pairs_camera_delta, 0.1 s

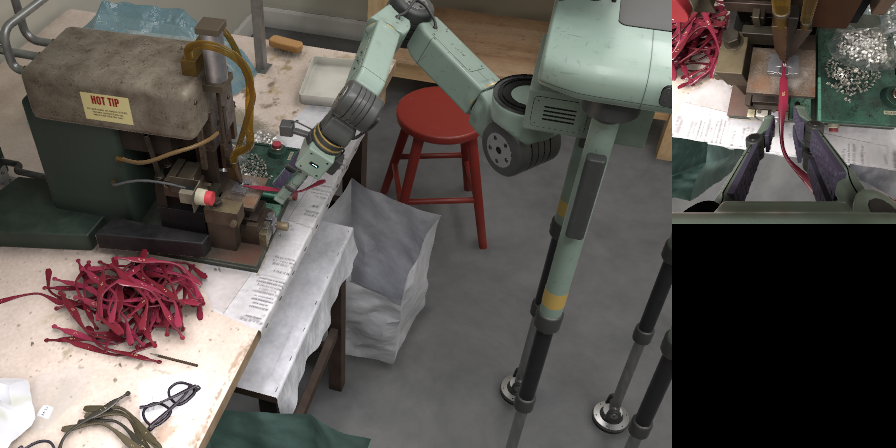R -98 -66 1482, -55 55 63, 17 -66 73, 23. Camera 1807, 0 -74 -67

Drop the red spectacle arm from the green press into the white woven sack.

position x=-1 y=+2 z=+1 rotation rx=-0.1 ry=-0.2 rz=+0.0
